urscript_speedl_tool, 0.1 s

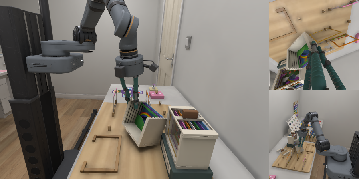R 8 254 554, 12 98 14, -47 -7 88, 23. Base. Camera 398, 1 33 94, 100 -4 0

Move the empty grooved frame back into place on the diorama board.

speedl(in_tool([0.000, 0.000, 0.000, 0.00, 0.00, 0.00]), a=5)
rq_move(224)
set_base([0.000, 0.000, 0.00])
